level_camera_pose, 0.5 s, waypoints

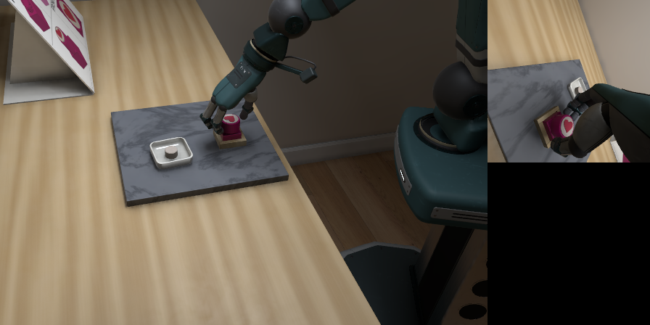R 5 565 813, -4 94 34, -82 17 -55, 44, tips 15 17 124, 22 76 125, 4 76 125. Camera 628, 3 64 77, 100 -5 0
R501641453496594534418517445044t500500500i500500500m500500500

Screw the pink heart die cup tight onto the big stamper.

R502641453468583546437518425044
